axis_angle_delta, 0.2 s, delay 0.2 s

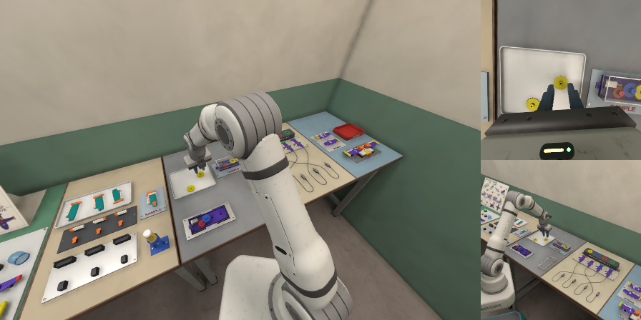R 507 418 854, 18 16 -97, 68 -73 1, 26. Base. Camera 5 159 1442, 71 8 -70, 11 -99 0

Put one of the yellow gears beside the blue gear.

position: 0.2 0.3 -2.7; rotation: -0.67 0.74 0.05 0.1; gripper: 2.2
base: 0.0 0.0 0.0
